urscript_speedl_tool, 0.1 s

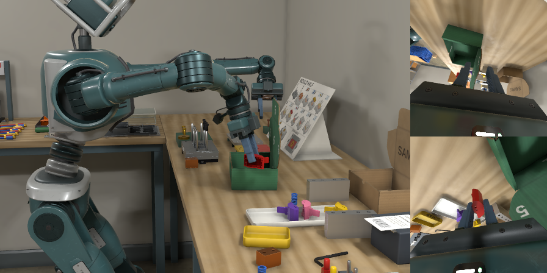R 140 406 1585, 31 95 -10, 43 -4 90, 23. L 221 349 1960, -1 77 -63, 100 1 0, 36. Base. Camera 1386, 0 21 98, 100 0 0

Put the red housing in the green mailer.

speedl(in_tool([0.056, 0.299, -0.022, -0.48, -0.02, -1.15]), a=5) # right
rq_move(210) # right
speedl(in_tool([0.000, 0.000, 0.000, 0.00, 0.00, 0.00]), a=5) # left
rq_move(171) # left
set_base([0.000, 0.000, 0.00])
